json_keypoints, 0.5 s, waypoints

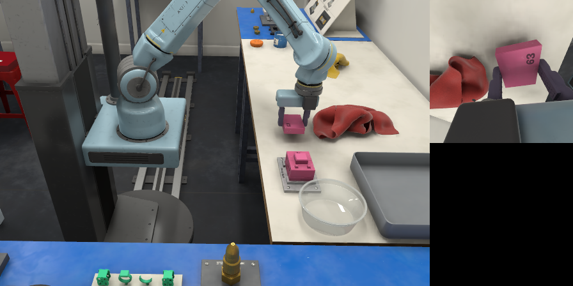R 529 -150 46, 0 -1 -100, -100 -1 0, 54. Camera 297 -1022 583, 0 82 -58, 100 2 2
{"arm": {"points": [529.4, -148.3, 166.0, 566.1, -149.2, 46.0, 492.5, -150.1, 46.0]}}

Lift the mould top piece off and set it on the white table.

{"arm": {"points": [531.8, -113.8, 138.9, 565.3, -114.5, 18.8, 497.5, -115.2, 19.0]}}
